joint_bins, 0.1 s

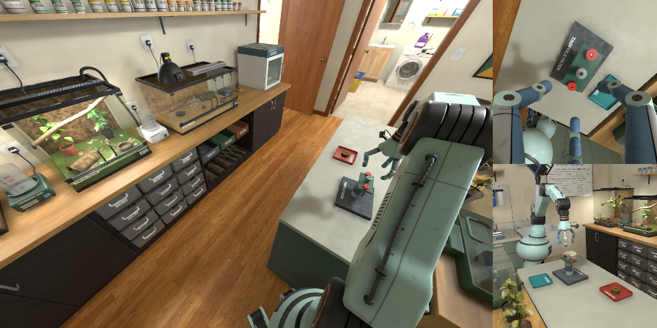R joints 63 39 69 8 70 81, 272 -539 240, 1 1 -100, -84 -55 -1, 78, tips 0 -48 146, 40 24 147, -41 24 147. Torso joints 283. Base. Camera 48 176 739, 66 -29 -69, -41 -91 0

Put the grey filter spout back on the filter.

129 119 138 128 127 127 144 128 128 128 128 128 128 128 128 128 128 128 128 128
